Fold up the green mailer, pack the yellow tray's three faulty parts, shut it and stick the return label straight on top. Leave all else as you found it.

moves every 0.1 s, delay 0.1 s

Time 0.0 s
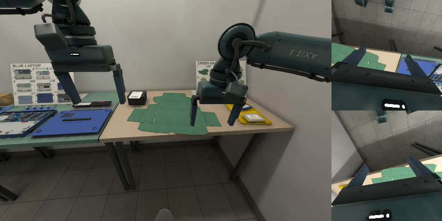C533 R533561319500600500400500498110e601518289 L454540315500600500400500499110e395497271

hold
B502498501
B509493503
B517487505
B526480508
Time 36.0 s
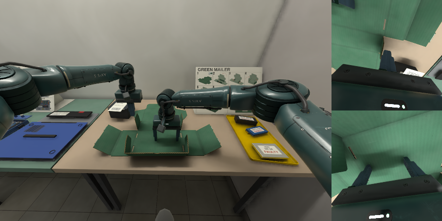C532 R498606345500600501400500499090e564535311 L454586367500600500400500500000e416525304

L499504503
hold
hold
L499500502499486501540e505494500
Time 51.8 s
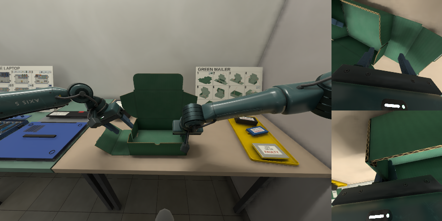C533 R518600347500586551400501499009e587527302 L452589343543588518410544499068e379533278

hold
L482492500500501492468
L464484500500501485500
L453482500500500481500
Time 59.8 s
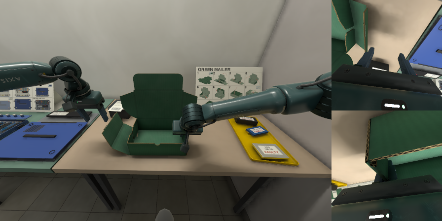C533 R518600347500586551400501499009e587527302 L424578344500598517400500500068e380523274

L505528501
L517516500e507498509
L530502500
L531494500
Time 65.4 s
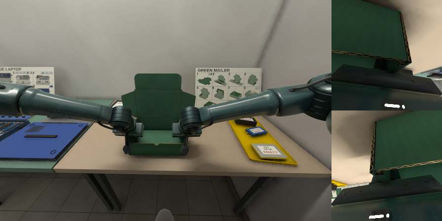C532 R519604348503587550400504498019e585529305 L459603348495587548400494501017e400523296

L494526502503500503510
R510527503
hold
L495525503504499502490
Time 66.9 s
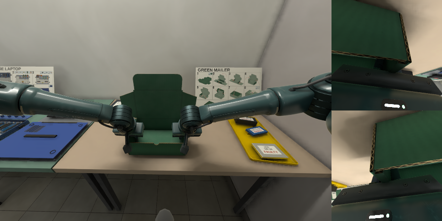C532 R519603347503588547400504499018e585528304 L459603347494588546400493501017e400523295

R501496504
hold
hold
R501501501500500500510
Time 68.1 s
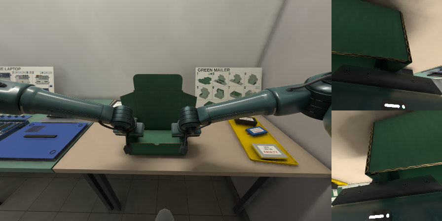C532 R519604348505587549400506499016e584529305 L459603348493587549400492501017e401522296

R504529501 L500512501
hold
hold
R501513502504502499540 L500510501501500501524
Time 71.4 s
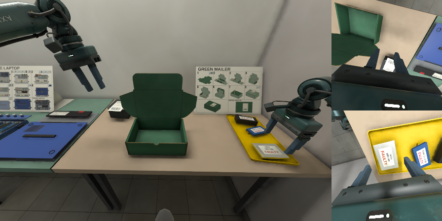C533 R605589326500600500504500600092e629538255 L433543347521598500402521501041e392511282

R501513501
R502525502
R502527501
R501522501
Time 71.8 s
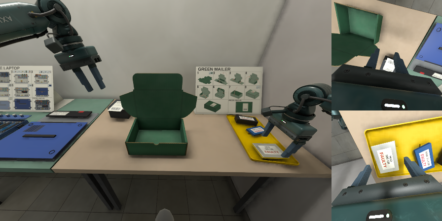C533 R606595326500600499503501600092e629539255 L433543347521598500402521501041e392511282

R500519500
R500517500
R500510500
hold
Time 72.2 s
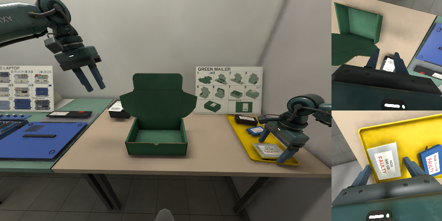C533 R606603326500600499503501600092e629540255 L433543347521598500402521501041e392511282

hold
R500501500501500500460
R500501500501500500460
R500501501501500500460
R500501502500500500460
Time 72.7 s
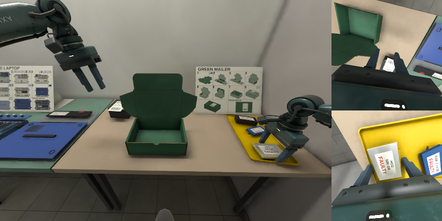C533 R606603326500600500503500600079e630541255 L433543347521598500402521501041e393512282

R500501501500500500460
R500501500500500500490
R500488500500500500490
R500466500500500500490e500491497
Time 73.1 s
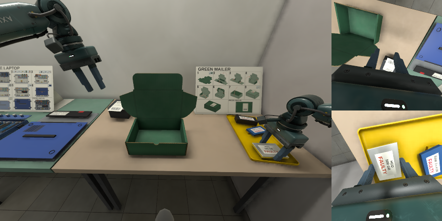C533 R606603326500600500503500600069e630540255 L433543347521598500402521501041e392511282

R496448500501498500500e498486501 L500500500
R490444501500496500500
R477455503500491500500
R461472505500485500500
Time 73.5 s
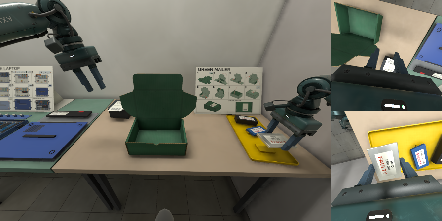C533 R604585326500600500501500600069e629536255 L433543347521598500402521501041e392512282

R449488506500480500500
R444496508500478500500
R443500508500478500500e481482531
R442501508500478500500e478482532
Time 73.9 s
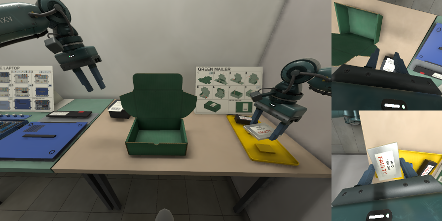C533 R585577329500600500475500597069e624530265 L433543347521598500402521501041e392511282

R443501508500478500500e476485532
R443501508500478501500e473488533
R444500508500478501500e470489532
R443500508500478501500e467490532
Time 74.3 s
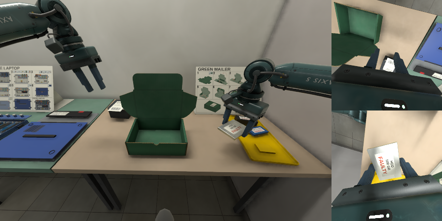C533 R561578332501600500445500584069e613523279 L433544347521598500402521501041e392511282

R443500508500478500500
R444500507500479500500
R444501508500479501500
R443500508500478501500
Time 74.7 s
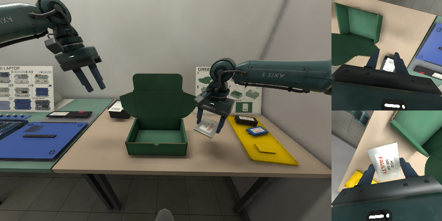C533 R537578335501600499422501562069e598520292 L433544347521598500402521501041e392512282

R443500508501478500500e453498523
R444500508501478500500e451498519
R443501508500478501500e450502517
R444501508500478501500
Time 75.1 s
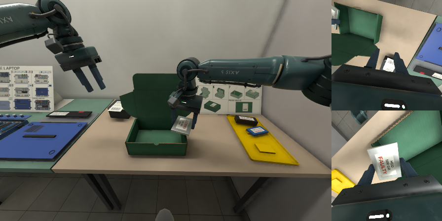C533 R512578339501600500406501534069e578519303 L433544347521598500402521501041e392512282

R444504507501480500500
R446510506501484500500
R454521505500490500500
R468534503500496501500
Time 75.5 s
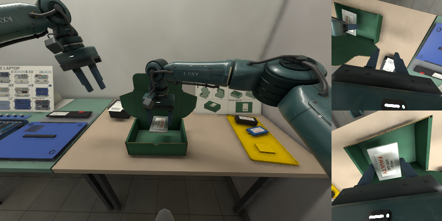C533 R489580342500600500400501505069e556523308 L433544347521598500402521501041e392512282

R482544502
R493549501
R499543501
R501530500
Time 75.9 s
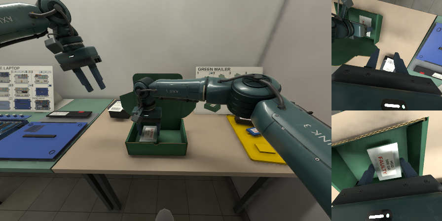C533 R479597342500600500400500502069e546533310 L433544347521598500402521501041e392512282

R501515500
hold
hold
hold
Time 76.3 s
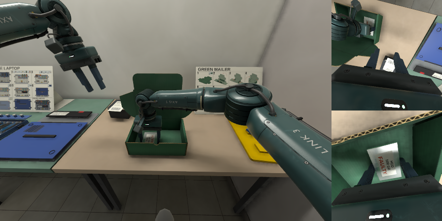C533 R479605342500600500400500502069e546537311 L433544347521598500402521501041e392512282

R500502500500500500515
hold
hold
hold
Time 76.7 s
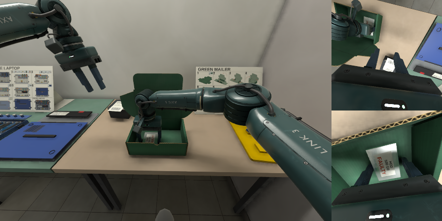C533 R479606342500600500400500501084e546537310 L433544347521598500402521501041e393512282

R503489500e502490499
R504466500
R505447500
R506442499500501500500
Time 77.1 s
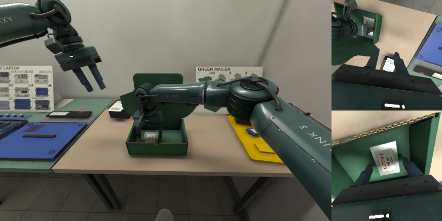C533 R480597342500600500400500502084e547533310 L433544347521598500402521501041e392512282

R517453499500505500500
R535470500500513500500
R550485499501519500500
R556494499501521500500
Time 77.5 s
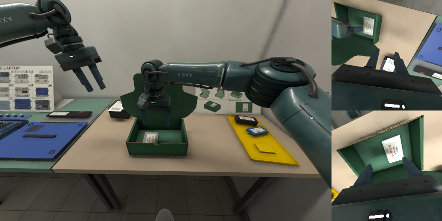C533 R490580342500600500401500514084e555523308 L433544347521598500402521501041e393512282

R557497499500522500500e551491488
R557498499500522500500
R557498499500522500500
R557498499501522500500
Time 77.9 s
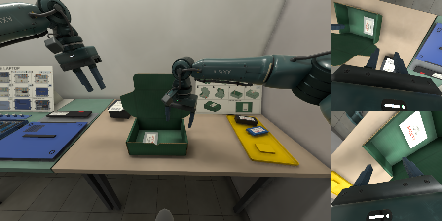C533 R514578342499600502410499544084e577519303 L433544347521598500402521501041e392512282

R557498500501522500500
R557498502500522500500e539500477
R556499506500522500500e534502478
R555500511500522500500e529504480
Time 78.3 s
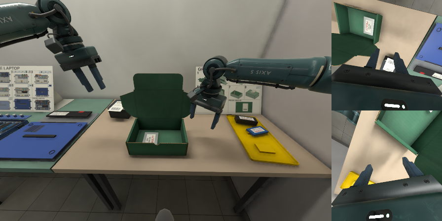C533 R538577342500600503429498571084e595520294 L433544347521598500402521501041e392512282

R555501516501522501500e523505483
R553502521501522501500
R551503525501522501500
R550503526500522501500
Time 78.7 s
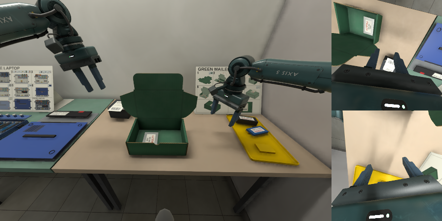C533 R561578350499600504456496590084e606522287 L433543347521598500402521501041e392512282

R551503526500522501500
R551503526501521500500
R550503527501521500500
R550503527501522501500
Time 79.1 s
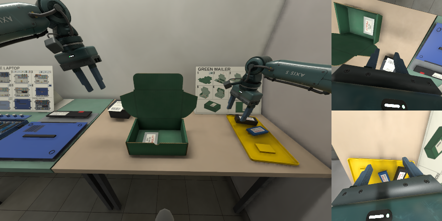C533 R583579361499600505486495599084e608525286 L433543347521598500402521501041e392511282

R549503527501522501500
R549504526501521501500
R542510523501518500500
R529523516501512500500
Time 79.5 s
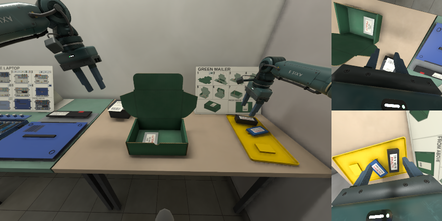C533 R604581371499600506518494598084e604529292 L433543347521598500402521501041e392511282

R516527510501507500500
R506517505
hold
hold
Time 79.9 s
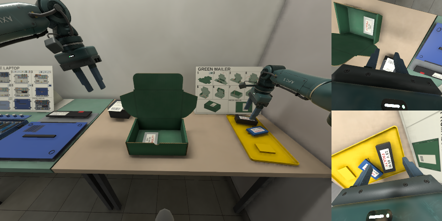C533 R610589375500600507527494596084e599535296 L433543347521598500402521501041e392511282

R500500500
hold
hold
R500499500
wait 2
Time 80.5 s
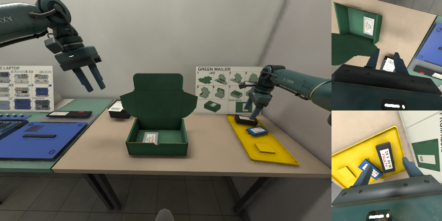C533 R610588375500600507527493596084e600535296 L433543347521598500402521501041e392511282

hold
R501516501500500500482
R503532502
R503535501
R501526501
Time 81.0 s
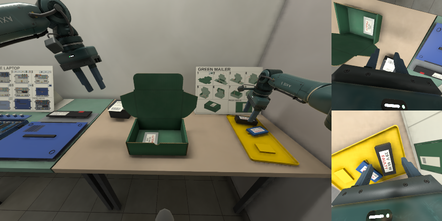C533 R610595375500600507526494596075e600538297 L433543347521598500402521501041e393511282

R500514500
hold
hold
hold
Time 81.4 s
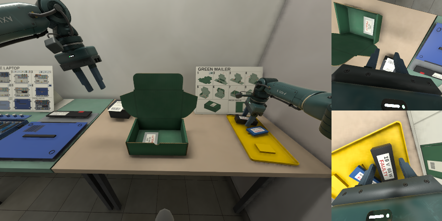C533 R611602375500600507526493596066e600541297 L433543347521598500402521501041e392512282

R500500500500500500460
R500500500500500500460
R500500500500500500460
R500500500500500500460
R500500500500500500460
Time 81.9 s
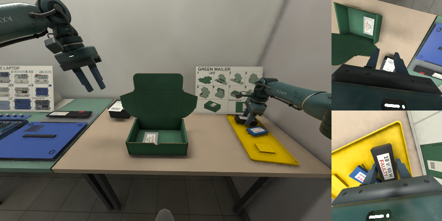C533 R611602375500600507526493596046e600541297 L433543347521598500402521501041e392511282

R500500500500500500490
R500488500500500500490
R500465500500500500490e497481499
R495447498500498500500
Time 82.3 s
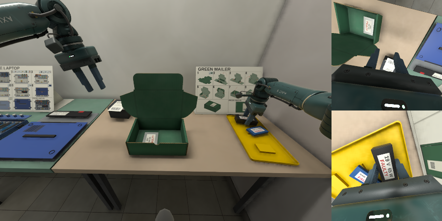C533 R611601375500600506526494596045e600540297 L433543347521598500402521501041e392511282

R489443494500494499500
R477455488500488499500
R464473480500481499500
R454488474499476499500
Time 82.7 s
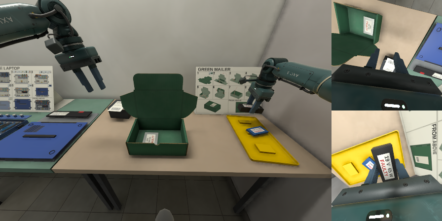C533 R606580373500600507518493598045e601529294 L433544347521598500402521501041e392512282

R449495472499473499500
R448498472499473499500e509492488
R447499472499473499500e504492493
R448499472498473499500e500494497
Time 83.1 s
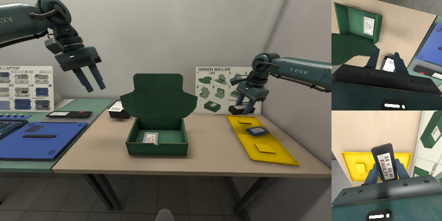C533 R585577362500600506481494598045e608525286 L433544347521598500402521501041e392512282

R448500473498473499500e497496501
R447500474499474499500e494496504
R447500475499475499500e490494507
R447500476499476500500e486493510
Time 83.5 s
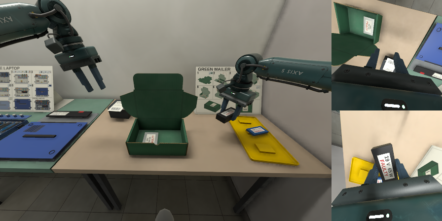C533 R564576350500600504445497584045e607522286 L433544347521598500402521501041e392512282

R446501478499478500500e481493513
R445501482499479500500e475494517
R443501487499477500500e469495521
R444502494499473500500e464498523
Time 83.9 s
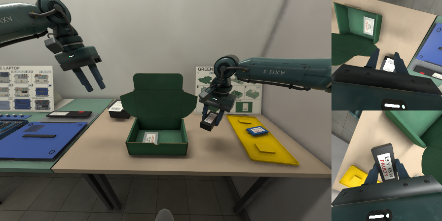C533 R541577341500600503421498561045e599519292 L433543347521598500402521501041e392511282

R444503501499468500500e458501524
R444506505499467500500e454505524
R445510506499470500500e452508522
R452520505499478500500e457512518
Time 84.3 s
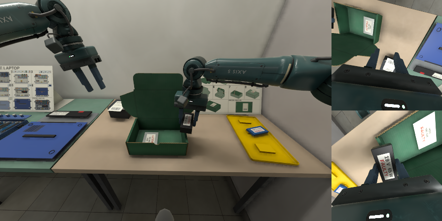C533 R517578340500600501402500522045e582520301 L433543347521598500402521501041e393511282

R464532504500489500500
R478542502
R491549501
R499543501
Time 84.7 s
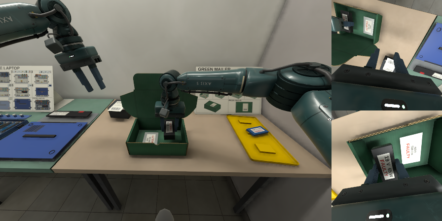C533 R501591342500600500400500501045e567526308 L433544347521598500402521501041e393511282

R501529500
R500515500
hold
R501501500
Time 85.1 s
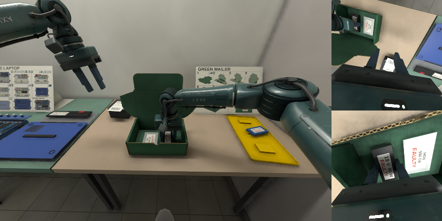C533 R500604342500600500400500501044e566533309 L433544347521598500402521501041e392511282

hold
hold
R500501500500500500523
hold
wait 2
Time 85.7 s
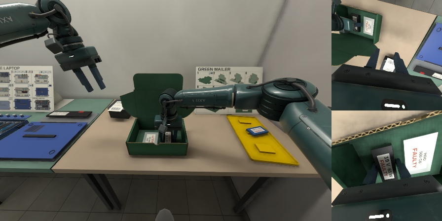C533 R500605342500600500400500501055e566534310 L433544347521598500402521501041e392512282

hold
hold
R501488500
R503465500
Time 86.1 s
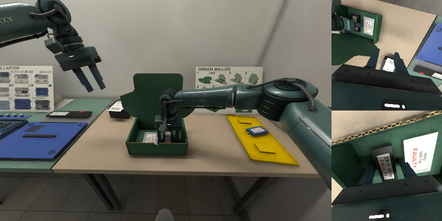C533 R500605342500600500400500501067e566534310 L433544347521598500402521501041e392512282

R505448500500501500500
R507444499500502500500e506471491
R519455499500507500500
R537471499500514500500
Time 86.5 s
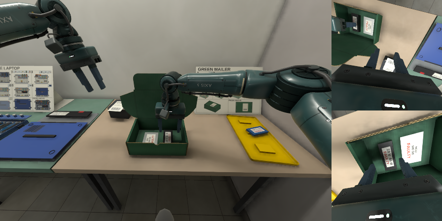C533 R502587342500600500400500503067e569525307 L433544347521598500402521501041e392512282

R551486499499520500500
R556494499499523500500
R557497499500523500500e543497479
R557497500500522499500e540497477
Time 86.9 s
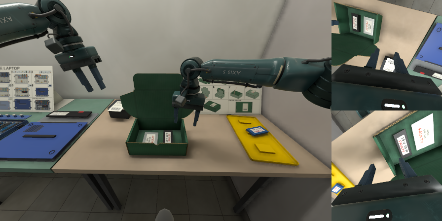C533 R521578341499600500404500528067e584521301 L433544347521598500402521501041e392512282

R557497502500522499500e537501477
R557499504500521500500e533504478
R557501506500520500500
R556501508500518500500
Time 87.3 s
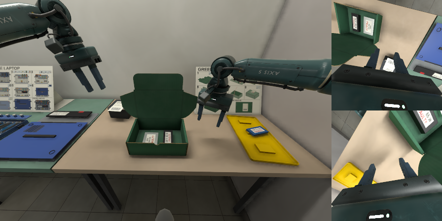C533 R545577342500600500418500557067e601521291 L433544347521598500402521501041e392512282

R556502510499517500500
R556503511499517500500
R556504511500516499500e514505487
R555503512500516499500
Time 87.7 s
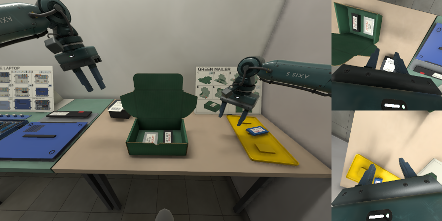C533 R569578346499600500436500576067e611525283 L433544347521598500402521501041e392512282

R555502512500516500500
R555504512500516500500
R555504512500516500500
R555503512500516499500
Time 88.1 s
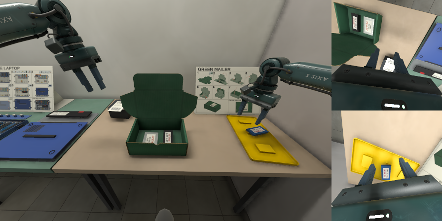C533 R592579351499600500455500589067e615527279 L433544347521598500402521501041e392512282

R547511510500514499500
R533525507501509499500
R518527504501505500500e501506501
R507515502e500502501
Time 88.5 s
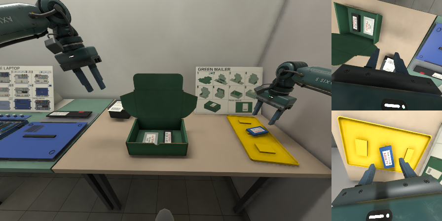C533 R612585355500600500473500596067e616531280 L433544347521598500402521501041e392512282

hold
hold
hold
R501517501
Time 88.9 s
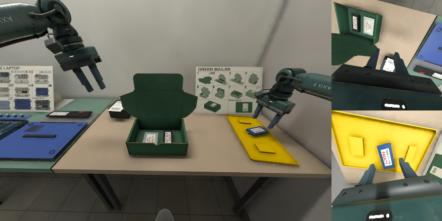C533 R614589356500600500475500597067e616532280 L433544347521598500402521501041e392512282

R501533502
R501537501
R500527501
R500515500
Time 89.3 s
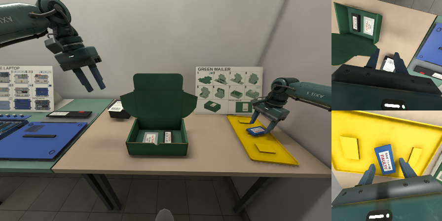C533 R614599356500600500475500597067e616536281 L433544347521598500402521501041e392512282

hold
hold
hold
hold
R500500500500501500496
